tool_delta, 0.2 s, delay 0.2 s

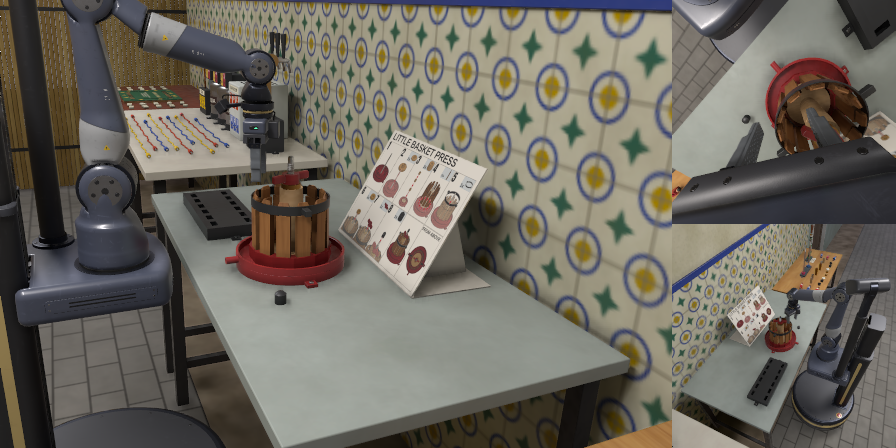R -159 349 1331, 0 100 0, 3 0 100, 63. Base. Camera 587, 1 33 94, 100 -3 0

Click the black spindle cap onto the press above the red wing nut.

R501420550500500504488 B500500500
